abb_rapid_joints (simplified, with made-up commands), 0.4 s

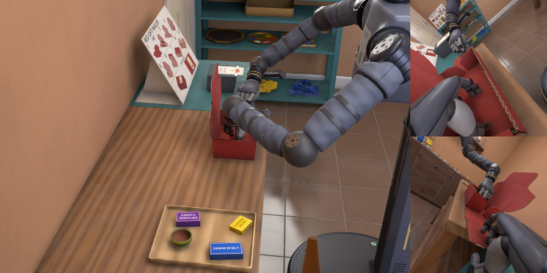R joints 43 59 -81 73 159 -54 -118, 460 -262 792, 9 47 -88, 17 86 48, 28, tips 16 17 106, 16 76 107, 6 44 74, -10 40 66, -22 39 60. L joints 45 27 -66 89 75 -59 -42, 475 11 817, 1 0 -100, -2 100 0, 62, tips 15 -11 124, 23 -88 125, 6 -88 125, -10 -41 65, -21 -39 58. Torso joints 735. Base. Camera 361 1552 1763, 13 -85 -51, -99 -15 0
T_ROB_R: MoveAbsJ [43.1,59.0,-80.7,72.8,159.4,-54.1,-118.4], v10, fine, tool0;
T_ROB_R: g_MoveTo 27.6;
T_ROB_R: Set_thumb [16.5,17.4,106.4];
T_ROB_R: Set_index [16.4,76.3,107.3];
T_ROB_R: Set_middle [6.0,43.8,74.4];
T_ROB_R: Set_ring [-9.9,40.2,65.8];
T_ROB_R: Set_little [-21.7,39.3,59.7];
T_ROB_L: MoveAbsJ [45.2,26.8,-65.8,88.7,74.7,-59.4,-41.9], v10, fine, tool0;
T_ROB_L: g_MoveTo 62.0;
T_ROB_L: Set_thumb [14.9,-11.1,124.0];
T_ROB_L: Set_index [23.4,-88.2,125.4];
T_ROB_L: Set_middle [6.1,-87.9,124.9];
T_ROB_L: Set_ring [-9.7,-40.7,64.5];
T_ROB_L: Set_little [-21.4,-39.4,58.1];
Set_torso [734.6];
Set_base [0.0,0.0,0.0];

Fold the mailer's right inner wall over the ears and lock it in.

T_ROB_R: MoveAbsJ [39.7,58.0,-75.6,75.2,156.4,-52.3,-115.8], v60, fine, tool0;
T_ROB_R: g_MoveTo 27.4;
T_ROB_R: Set_thumb [16.4,17.0,106.1];
T_ROB_R: Set_index [16.4,76.4,107.3];
T_ROB_R: Set_middle [6.0,43.8,74.6];
T_ROB_R: Set_ring [-9.9,40.2,65.9];
T_ROB_R: Set_little [-21.1,39.1,59.0];
T_ROB_L: MoveAbsJ [44.3,27.0,-65.7,87.6,75.4,-58.6,-43.6], v20, fine, tool0;
T_ROB_L: g_MoveTo 68.1;
T_ROB_L: Set_thumb [15.1,-6.1,124.8];
T_ROB_L: Set_index [24.0,-87.7,125.5];
T_ROB_L: Set_middle [6.2,-88.3,125.0];
T_ROB_L: Set_ring [-9.8,-40.7,63.9];
T_ROB_L: Set_little [-20.7,-39.4,57.5];
Set_torso [733.5];
